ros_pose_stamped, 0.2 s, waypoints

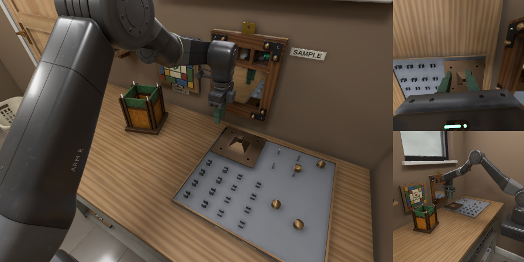R 733 -16 148, 0 0 -100, 100 3 0, 33. Base. Camera 187 -252 596, 64 40 -66, 51 -86 -3
pose: {position: {x: 0.7326, y: -0.0163, z: 0.1476}, orientation: {x: -0.695, y: -0.719, z: 0.001, w: 0.002}}
gripper: {position: 0.0329}
base: {forward: 0.0000, left: 0.0000, turn_left: 0.000}

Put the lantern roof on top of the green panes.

pose: {position: {x: 0.7454, y: -0.0729, z: 0.1271}, orientation: {x: -0.707, y: -0.707, z: -0.002, w: 0.000}}
